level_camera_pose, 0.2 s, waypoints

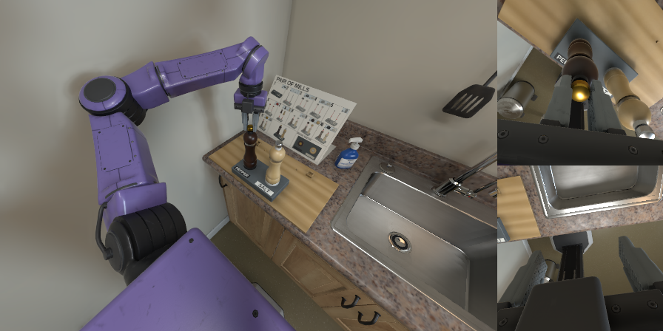R 480 117 170, 0 100 0, 76 0 -66, 94. L 6 349 492, 0 100 0, 97 0 -24, 24. Base. Head 41 49. Camera 603, 0 75 66, 100 0 0
R620529292500600500576500434094 L502587373500600500597500476024 B500500500 E500500

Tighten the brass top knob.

L501587373500600500563500423000
